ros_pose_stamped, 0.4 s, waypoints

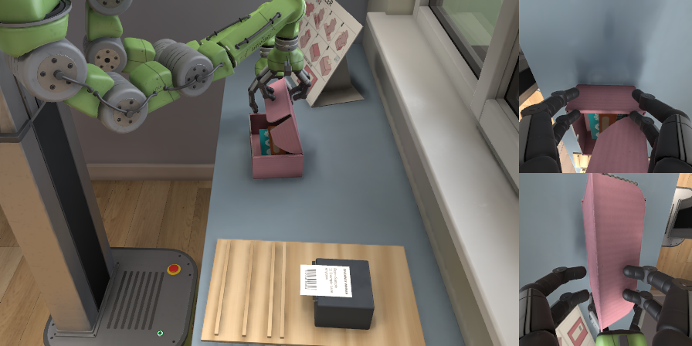R 511 187 919, -2 0 -100, -100 -9 2, 46, tips 18 -31 131, 18 31 130, -18 31 130, -18 -30 131. L 476 292 824, 3 -29 -96, 100 10 0, 75, tips 18 45 147, 18 -46 146, -18 -47 147, -18 46 146. Base. Camera 492 -992 1623, -3 77 -64, 100 4 0
right_pose: {position: {x: 0.5109, y: 0.1872, z: 0.9192}, orientation: {x: 0.739, y: -0.673, z: -0.008, w: 0.008}}
right_gripper: {position: 0.0460}
right_thumb: {thumb_x: 0.0184, thumb_y: -0.0315, thumb_z: 0.1306}
right_index: {index_x: 0.0184, index_y: 0.0305, index_z: 0.1302}
right_middle: {middle_x: -0.0184, middle_y: 0.0311, middle_z: 0.1304}
right_ring: {ring_x: -0.0184, ring_y: -0.0305, ring_z: 0.1308}
left_pose: {position: {x: 0.4760, y: 0.2922, z: 0.8243}, orientation: {x: 0.665, y: 0.732, z: -0.099, w: 0.109}}
left_gripper: {position: 0.0752}
left_thumb: {thumb_x: 0.0182, thumb_y: 0.0455, thumb_z: 0.1467}
left_index: {index_x: 0.0184, index_y: -0.0457, index_z: 0.1461}
left_middle: {middle_x: -0.0184, middle_y: -0.0469, middle_z: 0.1465}
left_ring: {ring_x: -0.0184, ring_y: 0.0465, ring_z: 0.1465}
base: {forward: 0.0000, left: 0.0000, turn_left: 0.000}

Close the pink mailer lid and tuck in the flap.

right_pose: {position: {x: 0.4958, y: 0.1859, z: 0.9064}, orientation: {x: 0.738, y: -0.672, z: 0.037, w: -0.044}}
right_gripper: {position: 0.0471}
right_thumb: {thumb_x: 0.0184, thumb_y: -0.0316, thumb_z: 0.1307}
right_index: {index_x: 0.0184, index_y: 0.0311, index_z: 0.1310}
right_middle: {middle_x: -0.0184, middle_y: 0.0313, middle_z: 0.1305}
right_ring: {ring_x: -0.0184, ring_y: -0.0301, ring_z: 0.1311}
left_pose: {position: {x: 0.4729, y: 0.2903, z: 0.8095}, orientation: {x: 0.665, y: 0.734, z: -0.099, w: 0.098}}
left_thumb: {thumb_x: 0.0183, thumb_y: 0.0457, thumb_z: 0.1461}
left_index: {index_x: 0.0184, index_y: -0.0456, index_z: 0.1462}
left_middle: {middle_x: -0.0184, middle_y: -0.0299, middle_z: 0.1465}
left_ring: {ring_x: -0.0184, ring_y: 0.0335, ring_z: 0.1471}
base: {forward: 0.0001, left: -0.0002, turn_left: 0.000}
